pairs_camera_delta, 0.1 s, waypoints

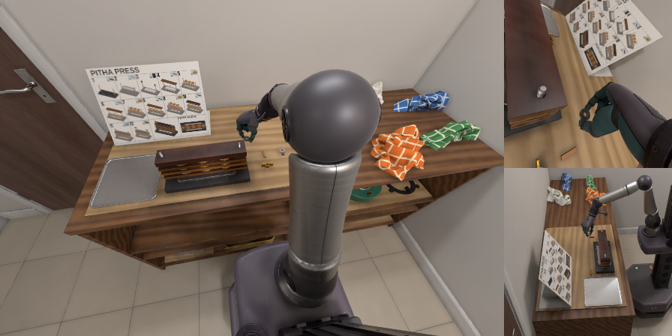R -21 -121 720, -2 60 80, -83 -46 32, 10, tips 15 29 125, 15 65 125, 6 44 69, -10 41 61, -21 40 55. Base. Camera 600, 0 -61 -80

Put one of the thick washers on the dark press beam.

position x=-55 y=-11 z=-37 rotation rx=+0.4 ry=+2.0 rz=+2.9 grip=-10 thumb thumb_x=+0 thumb_y=+7 thumb_z=-2 index index_x=+1 index_y=-5 index_z=-1 middle middle_x=+0 middle_y=+0 middle_z=+0 ring ring_x=+0 ring_y=-1 ring_z=+0 little little_x=+0 little_y=+0 little_z=+0 | base forward=+0 left=+0 turn_left=+0.0
